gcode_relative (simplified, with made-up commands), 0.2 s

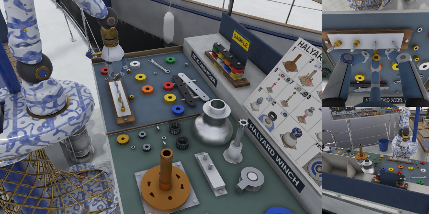R 342 45 975, 1 0 -100, 60 80 0, 12, tips 0 -13 146, 14 8 146, -11 6 146. Base. Camera 168 -842 1577, 30 69 -66, 92 -39 1

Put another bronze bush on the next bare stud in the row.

G91 G1 X1.3 Y-1.7 Z-6.3 A0.6 B0.5 C0.0 S0.1
